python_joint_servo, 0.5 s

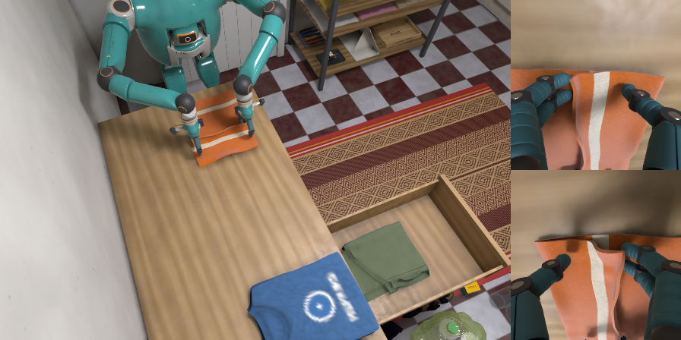R joints 100 47 -72 79 -97 84 55, 601 -127 835, 8 -1 -100, -100 2 -8, 62, tips 0 -40 145, 12 39 147, -12 38 147. L joints 120 43 -106 77 -74 65 54, 596 94 831, 7 0 -100, 100 -1 7, 62, tips 0 40 145, 12 -38 147, -12 -38 147. Torso joints 409. Base. Camera 1502 -203 2103, -48 17 -86, 38 93 -2
right.servo_j([1.750, 0.818, -1.259, 1.375, -1.700, 1.466, 0.965])
right.gripper.move(0.062)
right.move_thumb(0.000, -0.040, 0.145)
right.move_index(0.012, 0.039, 0.147)
right.move_middle(-0.012, 0.038, 0.147)
left.servo_j([2.099, 0.746, -1.842, 1.335, -1.290, 1.133, 0.942])
left.gripper.move(0.062)
left.move_thumb(0.000, 0.040, 0.145)
left.move_index(0.012, -0.038, 0.147)
left.move_middle(-0.012, -0.038, 0.147)
torso.move(0.409)
base.move(0.000, 0.000, 0.000)

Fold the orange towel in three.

right.servo_j([1.771, 0.747, -1.248, 1.197, -1.596, 1.560, 0.851])
right.gripper.move(0.063)
right.move_thumb(0.000, -0.041, 0.145)
right.move_index(0.012, 0.040, 0.146)
right.move_middle(-0.012, 0.040, 0.146)
left.servo_j([2.067, 0.681, -1.799, 1.157, -1.171, 1.277, 0.803])
left.move_thumb(0.000, 0.040, 0.146)
left.move_index(0.012, -0.039, 0.147)
left.move_middle(-0.012, -0.040, 0.146)
